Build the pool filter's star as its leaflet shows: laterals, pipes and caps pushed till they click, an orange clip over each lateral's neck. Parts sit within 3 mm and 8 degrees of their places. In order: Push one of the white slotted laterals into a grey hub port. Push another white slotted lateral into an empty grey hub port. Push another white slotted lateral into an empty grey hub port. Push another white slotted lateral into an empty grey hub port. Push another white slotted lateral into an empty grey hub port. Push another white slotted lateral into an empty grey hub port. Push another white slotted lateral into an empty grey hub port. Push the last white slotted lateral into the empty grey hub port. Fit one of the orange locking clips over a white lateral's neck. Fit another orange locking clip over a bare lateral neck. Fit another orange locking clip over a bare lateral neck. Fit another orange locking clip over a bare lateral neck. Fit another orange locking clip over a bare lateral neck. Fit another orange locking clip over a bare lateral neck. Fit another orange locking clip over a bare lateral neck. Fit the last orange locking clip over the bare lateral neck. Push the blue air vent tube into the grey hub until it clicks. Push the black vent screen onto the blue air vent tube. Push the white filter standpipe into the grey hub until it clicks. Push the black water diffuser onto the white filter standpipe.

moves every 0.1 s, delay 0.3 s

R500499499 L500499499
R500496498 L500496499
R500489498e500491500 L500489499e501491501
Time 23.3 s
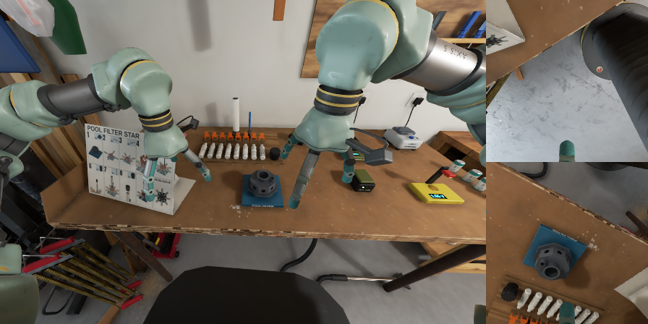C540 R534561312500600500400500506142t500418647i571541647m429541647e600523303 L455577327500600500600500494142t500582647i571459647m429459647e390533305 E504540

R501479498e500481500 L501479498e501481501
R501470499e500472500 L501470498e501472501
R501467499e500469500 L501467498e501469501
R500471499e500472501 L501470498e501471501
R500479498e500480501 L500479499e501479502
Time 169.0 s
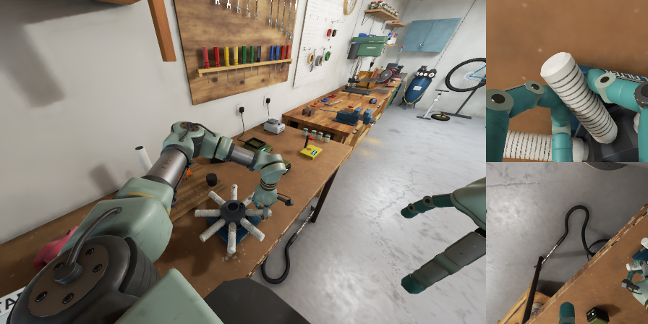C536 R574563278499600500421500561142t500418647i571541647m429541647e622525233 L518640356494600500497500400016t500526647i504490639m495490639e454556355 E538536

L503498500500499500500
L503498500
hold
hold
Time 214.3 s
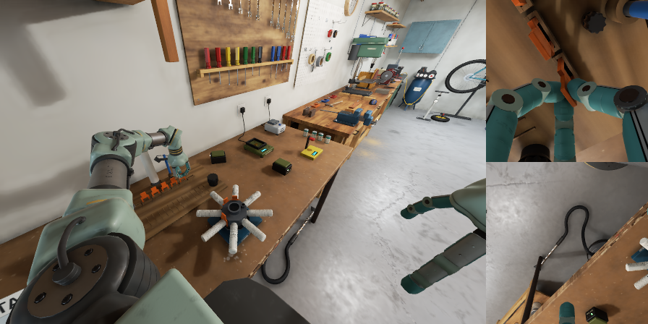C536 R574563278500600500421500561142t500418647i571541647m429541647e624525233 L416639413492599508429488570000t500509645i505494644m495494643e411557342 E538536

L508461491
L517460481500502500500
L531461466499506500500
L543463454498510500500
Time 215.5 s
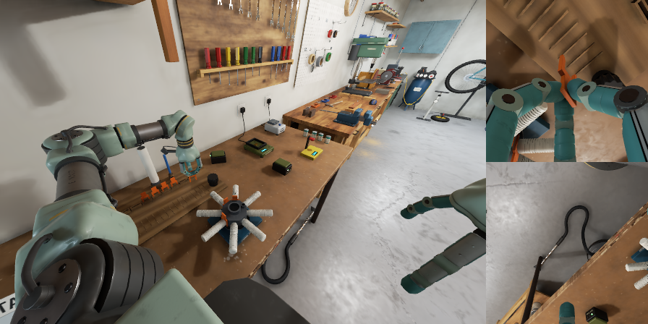C536 R575563278500600500421500561142t500418647i571541647m429541647e624525233 L443614387495600507448491585000t500508645i505494644m495494643e398552332 E538536

L560478436497520498500
L561482436497519498500
L561490435497519498500
L560499437497519498500
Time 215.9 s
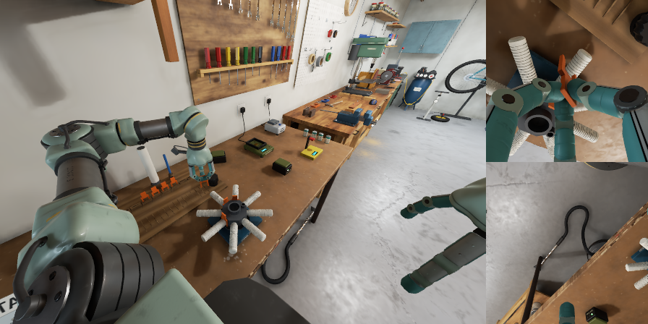C536 R574563278500600500421500561142t500418647i571541647m429541647e624525233 L461605369497600505466494594000t500508645i505494644m495494643e399548333 E538536

L554514442497518498500e544490526
L546527451498516498500e542496524
L533539464498512498500
L522545476498508498500
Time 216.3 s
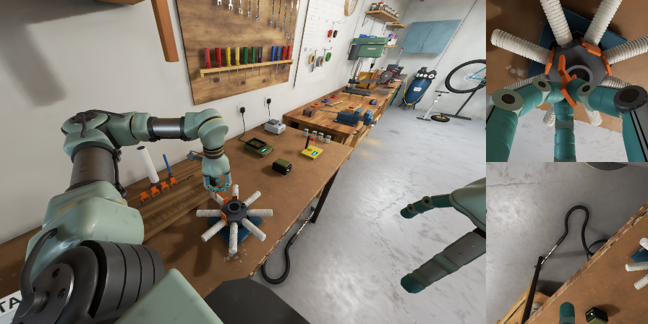C536 R574563278500600500421500561142t500418647i571541647m429541647e624525233 L479603351500600504485496599000t500508645i505494644m495494643e408543339 E538536

L511542486
L505535493
L501523496500501499500
hold
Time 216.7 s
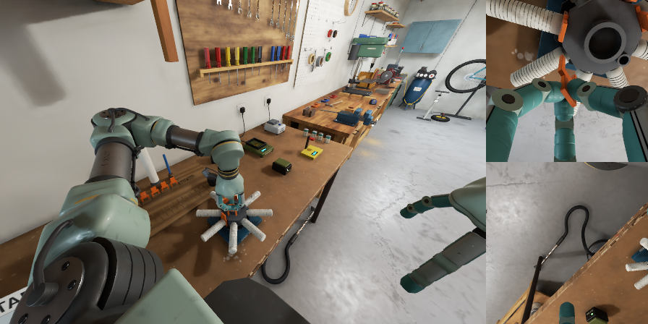C536 R574563278500600500421500561142t500418647i571541647m429541647e624525233 L489614340501600502498498600000t500508645i505494644m495494643e418543345 E538536

L500504498
hold
hold
L500499499
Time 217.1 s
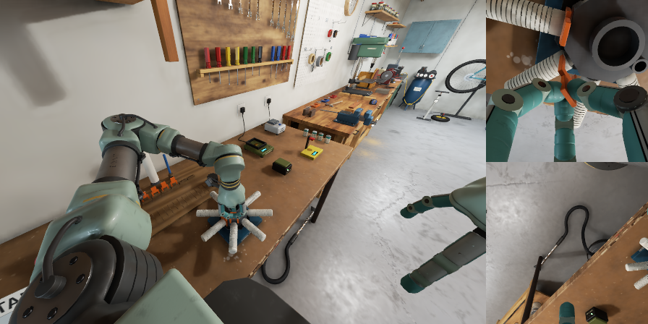C536 R574563278500600500421500561142t500418647i571541647m429541647e624525233 L490621339502600501499499600000t500508645i505494644m495494643e421547347 E538536

L500500501500500501500
L500502502499500502500
L500503503499500503500
L500505503499500503500
L500506502
L500507500
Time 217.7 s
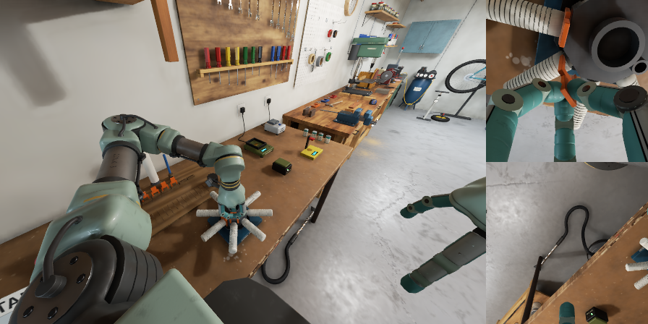C536 R574563278500600500421500561142t500418647i571541647m429541647e624525233 L490622340502600501499499600000t500508645i505494644m495494643e421548347 E538536

L500507499
L500506498
L500506499
L500506499
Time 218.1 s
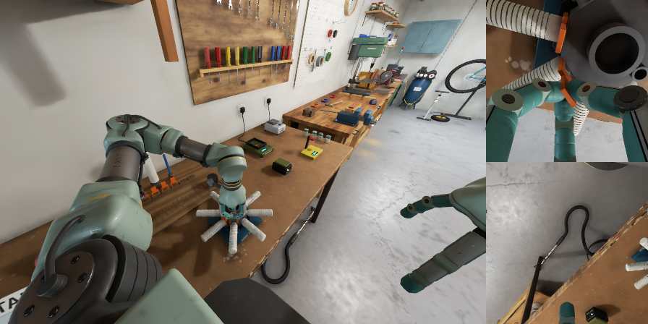C536 R574563278500600500421500561142t500418647i571541647m429541647e624525233 L490624341499600500499500600000t500508645i505494644m495494643e422548348 E538536

L500507499
L500507498
L500507498
L500507499
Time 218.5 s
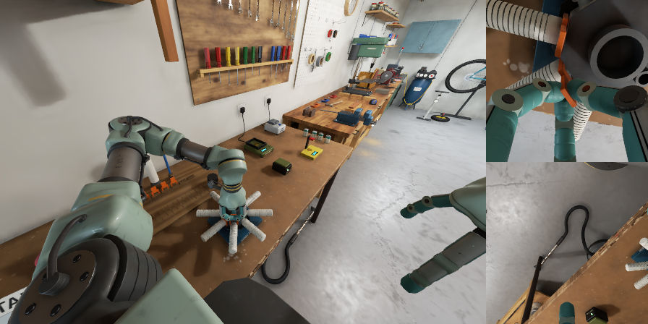C536 R574563278500600500421500561142t500418647i571541647m429541647e624525233 L490626341499600500499500600000t500508645i505494644m495494643e423549348 E538536

L500507499
L500507499
hold
hold
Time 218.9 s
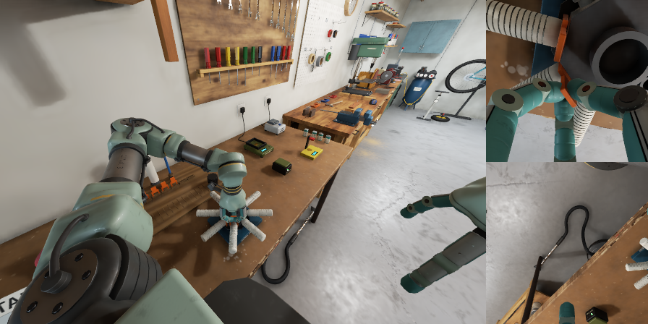C536 R574563278500600500421500561142t500418647i571541647m429541647e624525233 L490629341499600500499500600000t500508645i505494644m495494643e423551348 E538536

L500499499
hold
hold
hold
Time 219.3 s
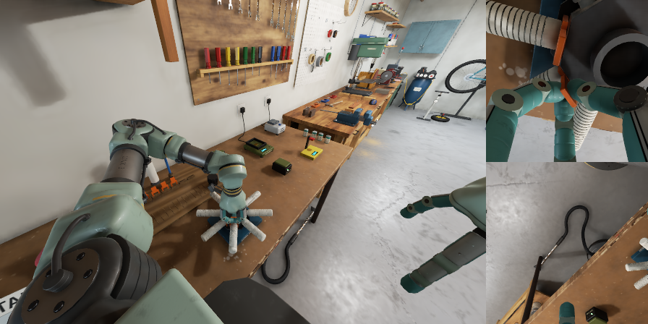C536 R574563278500600500421500561142t500418647i571541647m429541647e624525234 L490630341499600500499500600000t500508645i505494644m495494643e423551348 E538536

hold
hold
hold
Lt500481488i478515481m521515482
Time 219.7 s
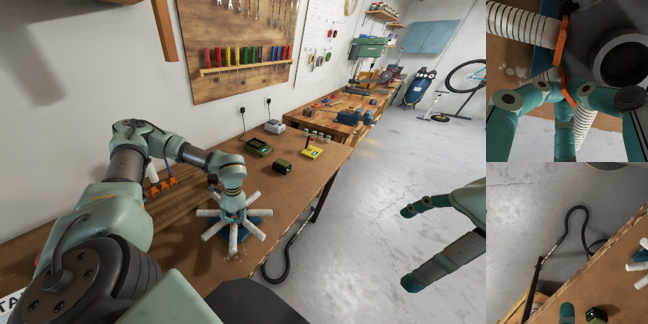C536 R574563278500600500421500561142t500418647i571541647m429541647e624525233 L490630341499600500499500600000t500508645i505494644m495494643e423551348 E538536

Lt500497499i496503498m504503498
Lt500501500i501500500m499500500
Lt500502500i502499500m498499500
Lt500503499i502499499
L500499499
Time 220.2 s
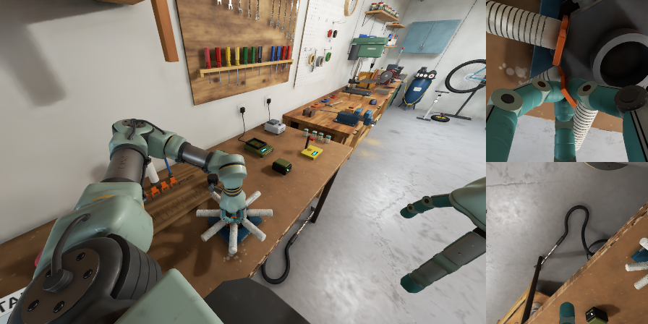C536 R574563278500600500421500561142t500418647i571541647m429541647e624525234 L490630341499600500499500600002t500510645i506493644m495493644e423551348 E538536

hold
hold
L500493498
L499480499
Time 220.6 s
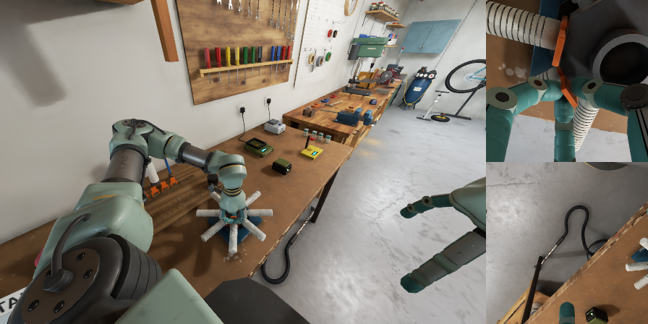C536 R574563278500600500421500561142t500418647i571541647m429541647e624525233 L490630341499600500499500600007t500513645i508492644m493492644e423551348 E538536

L491470502t500504501i505498501m494498501
L474469508500498500500t500505502i507498502m492498502
L455476514500495500500t500505501i507498502m492498502
L437485520500490500500t500503501i505499502
L426491524500486500500m497499501
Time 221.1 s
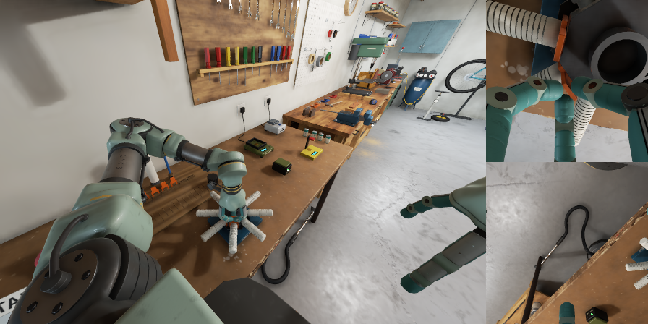C536 R574563278500600500421500561142t500418647i571541647m429541647e624525233 L489627341499600500499500600009t500514645i509492644m492492644e422550348 E538536

L421495527500483500500t500501501i502500501
L419498528501481500500
L419500527501481500500t500501500
L419501527501480500500
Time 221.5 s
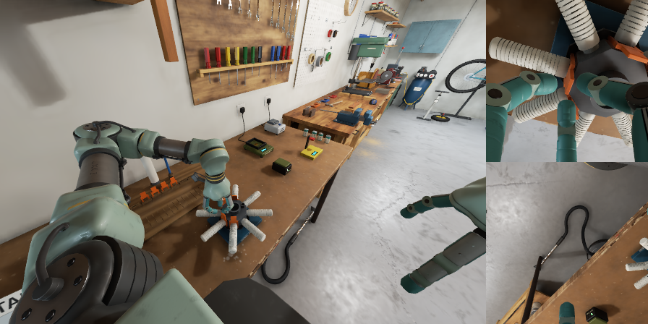C536 R574563278500600500421500561142t500418647i571541647m429541647e624525233 L474621346499600500492500600021t500519646i516490646m484490646e405551338 E538536

L419502527500481501500e466521455
L418502527500480501500
L418503527500481501500
L418504527500481500500
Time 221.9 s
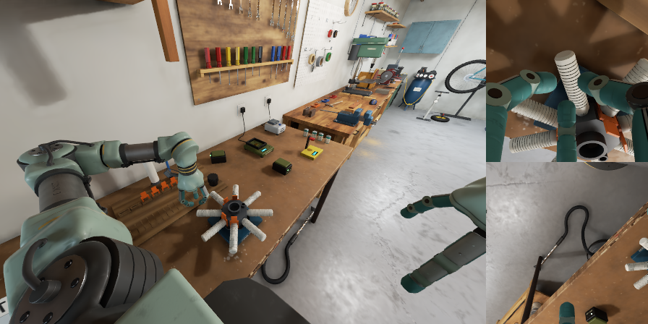C536 R574563278500600500421500561142t500418647i571541647m429541647e624525233 L450621355500600500472500596023t500520647i517490647m484490646e388557322 E538536

L419505527500481500500
L419506527500481500500e492504485
L420507527501481501500e496503492
L422508526501481501500e500504500
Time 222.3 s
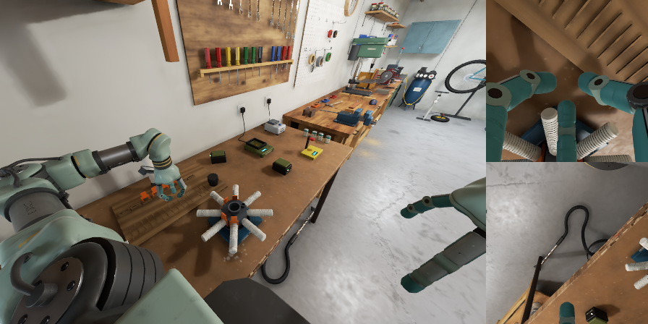C536 R575563278500600500421500561142t500418647i571541647m429541647e625525233 L426622364500600500454500589023t500520646i517490647m484490646e380562310 E538536

L428508524501484501500
L437510520501487501500
L452514515
L466515510501495501500
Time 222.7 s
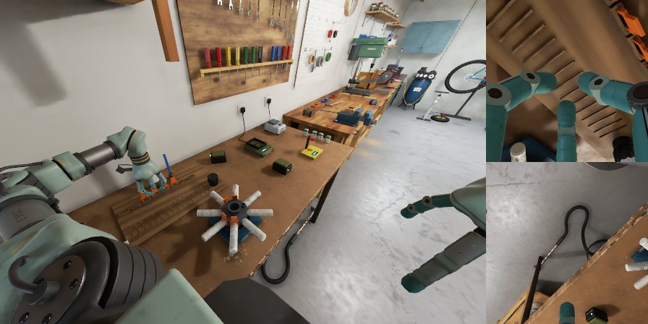C536 R575563278500600500421500561142t500418647i571541647m429541647e625525233 L401624372501600500437501578023t500520646i517490647m484490646e378563306 E538536

L481511505
hold
hold
hold
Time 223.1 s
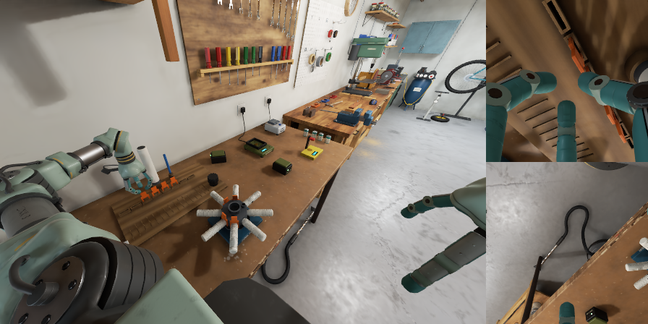C536 R575563278500600500421500561142t500418647i571541647m429541647e625525233 L385629378500600500429500570023t500520646i517490647m484490646e379563308 E538536

L500498498500500500500
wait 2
L501505498
L501511498
L501516498
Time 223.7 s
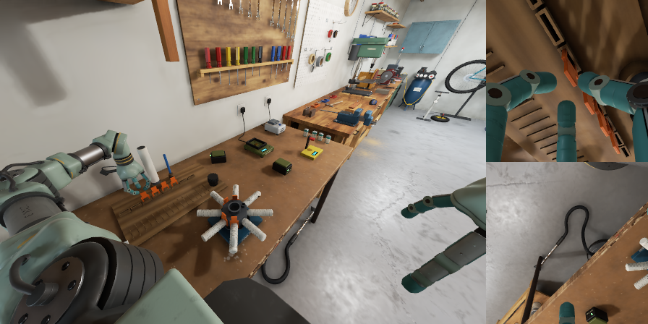C536 R575563278500600500421500561142t500418647i571541647m429541647e625525233 L382630379500600500428500569023t500520646i517490647m484490646e380563308 E538536

L500518498
L500516499500500500500
L500513498
hold
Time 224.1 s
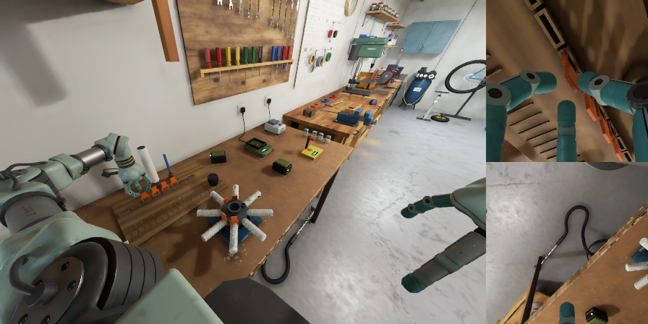C536 R575563278500600500421500561142t500418647i571541647m429541647e625525233 L382634379500600500428500570023t500520646i517490647m484490646e380563309 E538536

hold
hold
Lt500496500i496502500m502502500
Lt500495500i496503500m503502500
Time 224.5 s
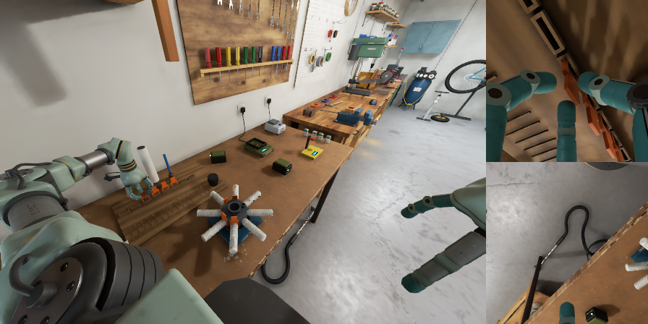C536 R575563278500600500421500561142t500418647i571541647m429541647e625525233 L382638378500600500428500569023t500520646i517490647m484490646e380564309 E538536

Li495503500
Lt500495500i495503500m503502500
Lt500495500i495503500m503502500
Lt500495500i495503499m503502500
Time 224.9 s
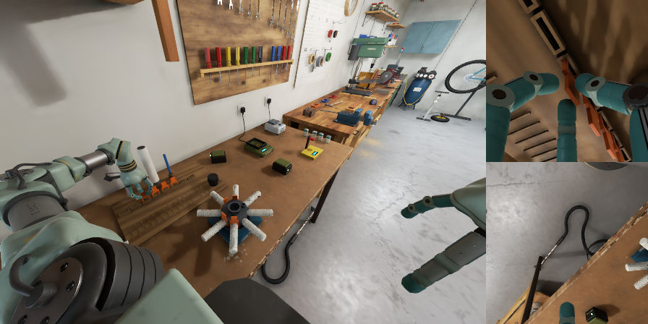C536 R575563278500600500421500561142t500418647i571541647m429541647e625525233 L382638379500600500428500569017t500516646i514492647m485491646e380564309 E538536

Lt500497500i495503499m504502500
Lt500501499i500500499m504502500
Lt500501499m504503500
Lm504503500
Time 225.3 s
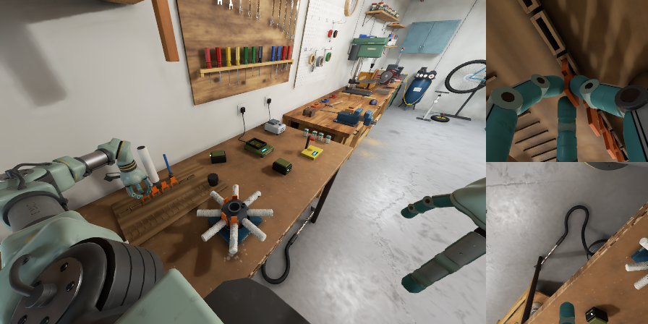C536 R575563278500600500421500561142t500418647i571541647m429541647e625525233 L382638379500600500428500569009t500512647i509494647m488493646e380564309 E538536

Lt500485493i483510489m514509490
Lt500473483i469518474m528516475
Lt500465474i462523461m535521461
hold
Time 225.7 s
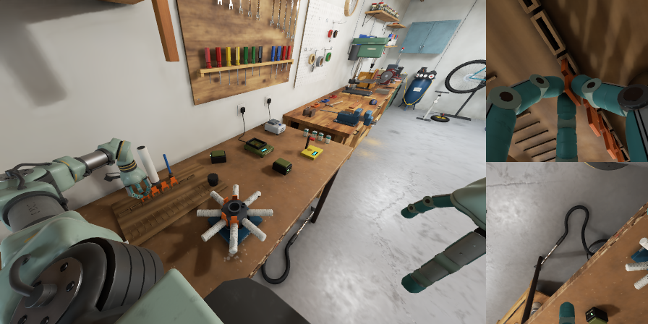C536 R575563278500600500421500561142t500418647i571541647m429541647e625525233 L382638379500600500428500569006t500513646i509494646m492495647e380564309 E538536

Lt500470478i467521466m532520466
Lt500475483i472518474m527517474
Lt500477485i474517477m525516477
hold
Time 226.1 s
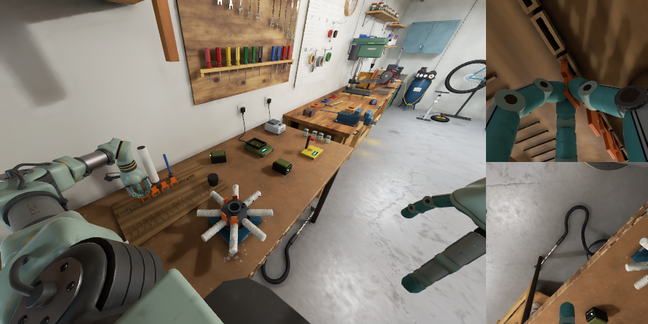C536 R575563278500600500421500561142t500418647i571541647m429541647e625525233 L382638379500600500428500569000t500510645i504495644m494496645e380564309 E538536

hold
L501484499e500501500
L502471498
L512463496
L524463493500499500500
L545468489500495500500
L563472486500491500500
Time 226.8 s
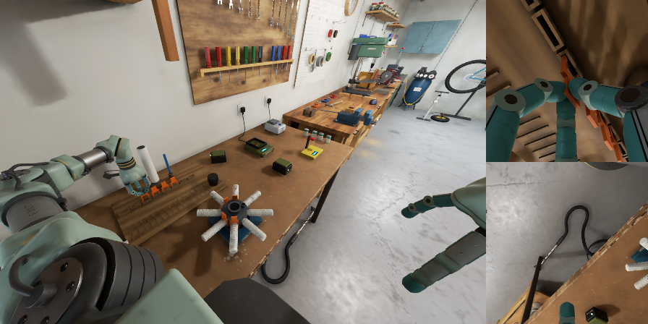C536 R575562278500600500421500561142t500418647i571541647m429541647e625525233 L383634379500600500428500570000t500510645i504495644m494496645e380564309 E538536

L576475483500488500500e504501506
L582477481500485500500
L584478480500484499500t500475484i472518475m527517475
L585479480500483499500
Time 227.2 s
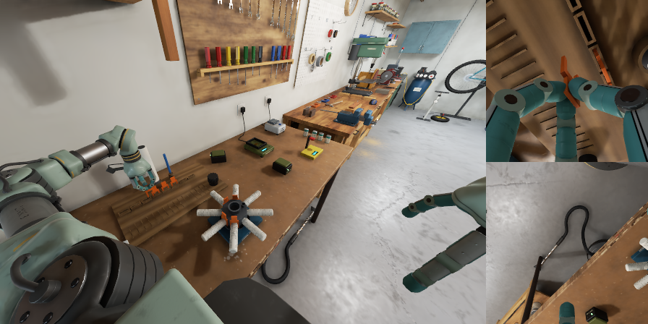C536 R575562278500600500421500561142t500418647i571541647m429541647e625525233 L396625376500600500425500566000t500510645i504495644m494496645e379562307 E538536

L585480479500483499500t500472481i469520470m530519470
L585481479500482499500t500469478i467521465m533520465
L585482479500482499500t500472481i470520470m530518470
L585482480500482499500t500475484i473518475m527517475
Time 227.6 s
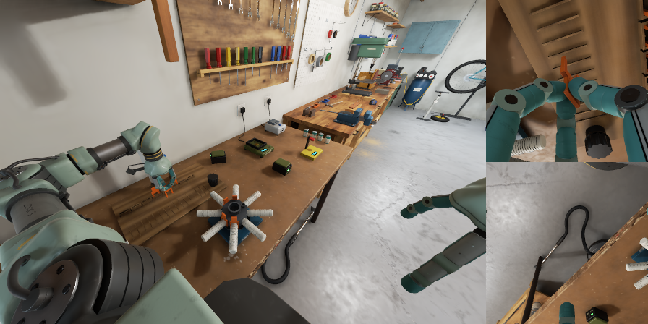C536 R575563278500600500421500561142t500418647i571541647m429541647e625525233 L421619371500600501415500553000t500510645i504495644m494496645e381563311 E538536

L585483480500482499500t500473481i470520470m530519470
L585485479500482499500t500470478i467521465m533520465
L586487479500482499500t500468476i466522462m534521462e554468547
L586489479500483499500e562471547
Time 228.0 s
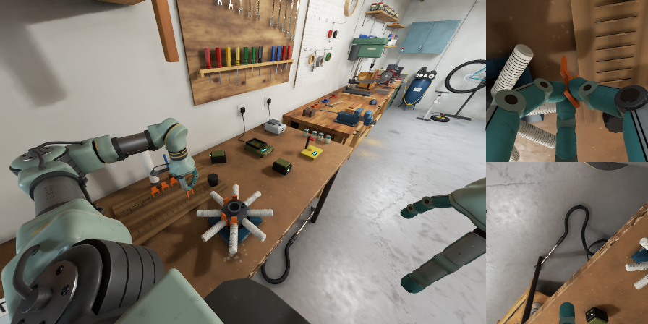C536 R575563278500600500421500561142t500418647i571541647m429541647e625525233 L446614366500600501407500537000t500510645i504495644m494496645e388557322 E538536

L586491480500483499500e568473545
L586495480500483499500e574479542
L583501480500484499500e574485537
L577508481500486499500
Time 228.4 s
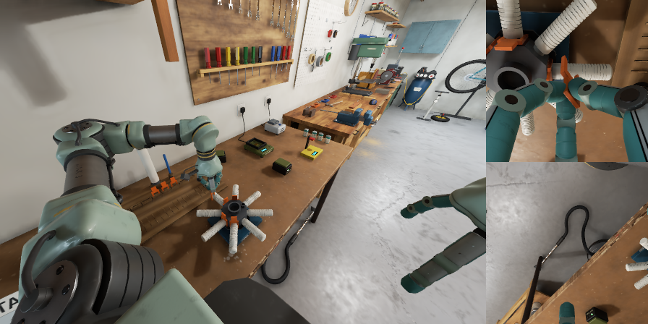C536 R574563278500600500421500561142t500418647i571541647m429541647e624525233 L472610361500600501402500519000t500510645i504495644m494496645e403548336 E538536

L561517484500490499500
L543525488
L524529493
L510528496t500470479i468521466m532520466
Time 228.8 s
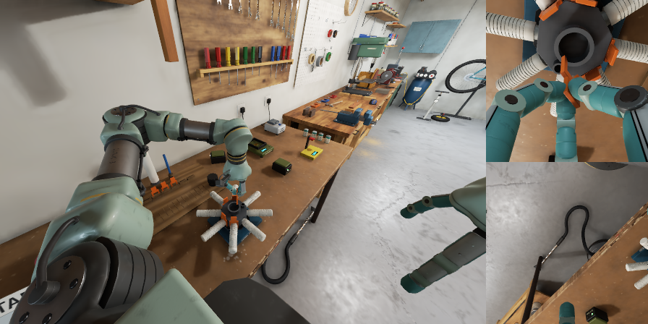C536 R574563278500600500421500561142t500418647i571541647m429541647e624525233 L496611355500600501400500504000t500510645i504495644m494496645e424542348 E538536

L503520497t500475483i473518474m527517474
Lt500477485i474517477m525516477
hold
hold
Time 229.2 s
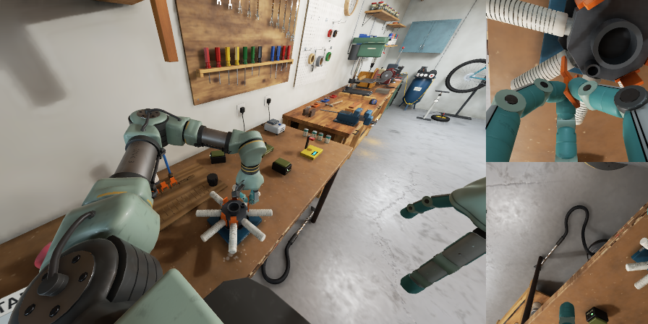C536 R574563278500600500421500561142t500418647i571541647m429541647e624525233 L504620353500600501400500500000t500510645i504495644m494496645e435546352 E538536

hold
hold
L498500499502499500500
L496501498504498500500
L495503498505498500500
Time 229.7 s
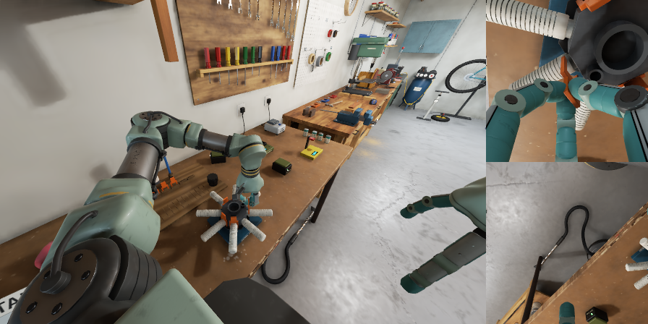C536 R574563278500600500421500561142t500418647i571541647m429541647e624525233 L505622353501600501400501500000t500510645i504495644m494496645e435547352 E538536

L496505498
L498506498
L499507498
L500507498500500501500
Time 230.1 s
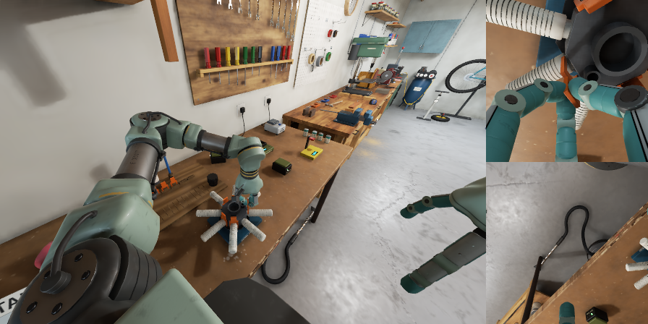C536 R574563278500600500421500561142t500418647i571541647m429541647e624525233 L504622353501600505400501499000t500510645i504495644m494496645e435548352 E538536

L500507498
L500507499
L500507499
L499507499
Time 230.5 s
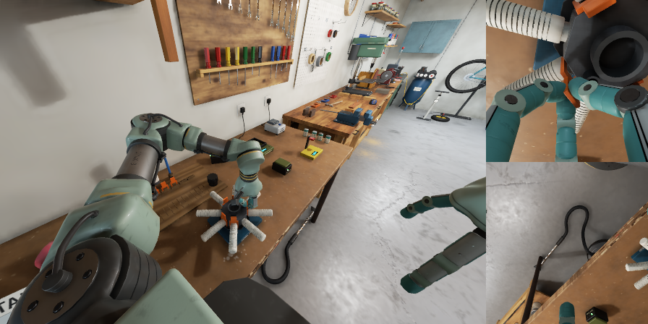C536 R574563278500600500421500561142t500418647i571541647m429541647e624525233 L503625353500600506400501498000t500510645i504495644m494496645e435549352 E538536

L499507499
L499507499
L500507499
L500507499
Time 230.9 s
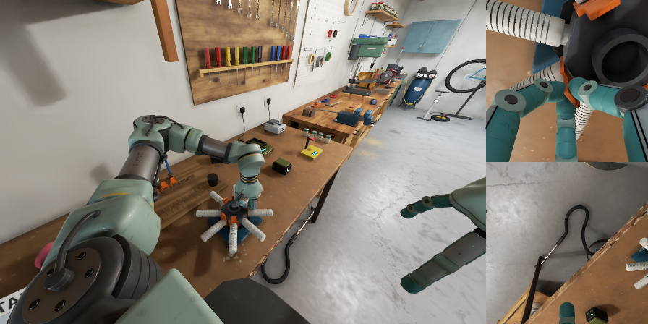C536 R574563278500600500421500561142t500418647i571541647m429541647e624525233 L503627353500600505400500498000t500510645i504495644m494496645e435550352 E538536

hold
hold
L499501498t500474483i472519473m528517473
Lt500471480i469521468m531519468
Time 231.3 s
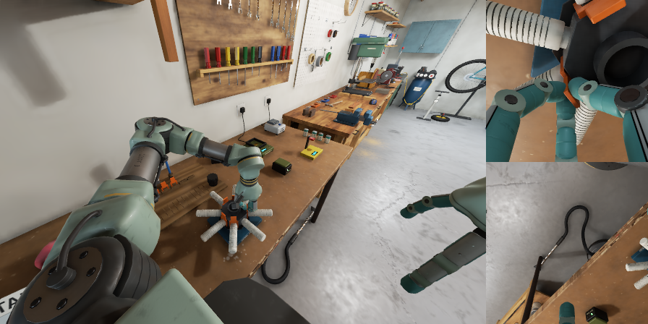C536 R574563278500600500421500561142t500418647i571541647m429541647e624525233 L503630353500600505400500498000t500510645i504495644m494495645e435552352 E538536

Lt500469477i466522463m534521463
Lt500468476i466522462m534521462
L500499499
Lt500469476
hold
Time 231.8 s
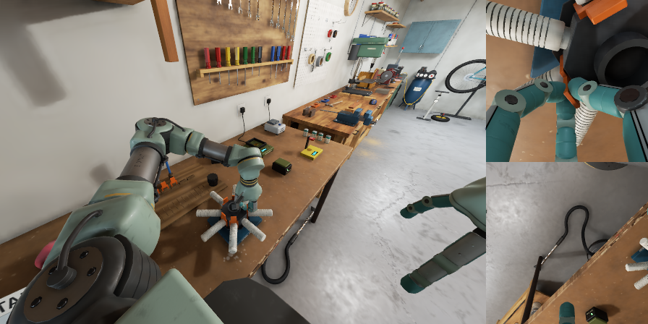C536 R574563278500600500421500561142t500418647i571541647m429541647e624525233 L503630354500600506400500498000t500510645i504495644m494495645e436552353 E538536

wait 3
Li467522462
Lm533521462
Li468522462m532521462
Lt500480487i480515480m521515480
Lt500496499i499503498m501503498
Lt500501500i505499501m495500501
Lt500502500i506499501m494499501
Lt500503499i507499500m494499500
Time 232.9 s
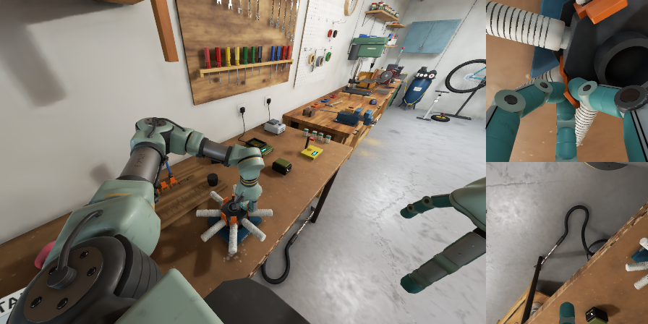C536 R574563278500600500421500561142t500418647i571541647m429541647e624525233 L503630353500600505400500498000t500509645i504495644m494495645e436552352 E538536

Lt500503499i505499500
Li502499500m498499500
Lt500501500m500499500
L499493498t500501501i503499501m498499501
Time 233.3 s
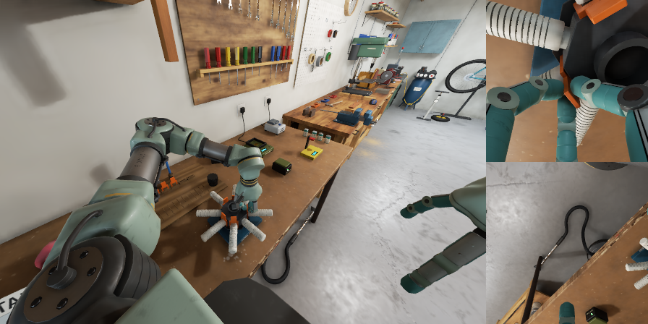C536 R574563278500600500421500561142t500418647i571541647m429541647e624525233 L503630353500600505400500498009t500513646i509493644m489494645e436552352 E538536

L498481499t500501501m498499501
L490471501500501500500t500505501i506498502m495497501
L472470507500502500500
L452477513500505501500
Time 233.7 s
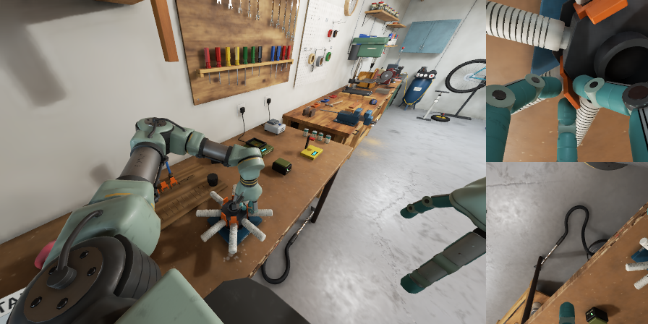C536 R574563278500600500421500561142t500418647i571541647m429541647e624525233 L503630353500600505400500498013t500515645i511492645m487493645e436552352 E538536

L434485519501510502500
L423492522501514502500
L418495524501517503500
L416498524500518503500m501500500
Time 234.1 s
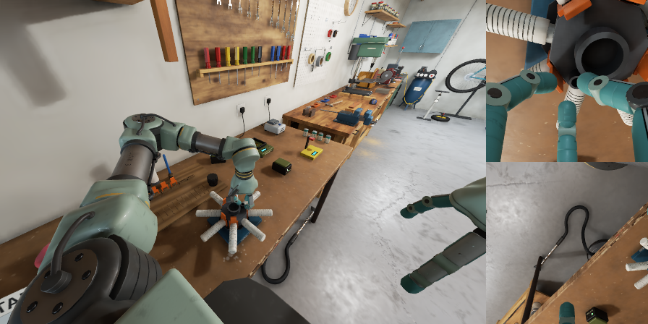C536 R574563278500600500421500561142t500418647i571541647m429541647e623525233 L497623355500600506400500500023t500519646i517490646m483490646e428548350 E538536

L416500524500519504500
L416501524500519504500
L416502524501520504500
L416503524500519504500
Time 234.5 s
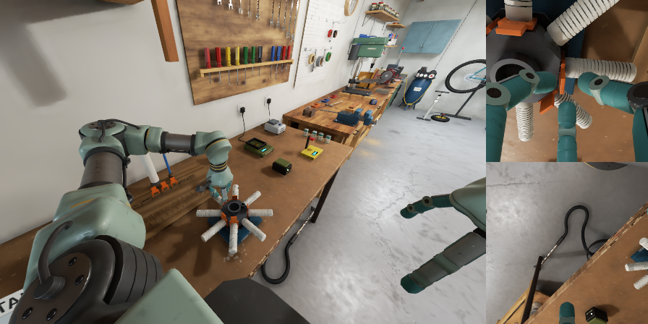C536 R574563278500600500421500561142t500418647i571541647m429541647e624525233 L474621362499600506401498515024t500520646i517490646m482490646e408550340 E538536

L416503524501519504500
L415504524500519504500e474516467
L415505524500520505500e478515471
L416506524500520505500
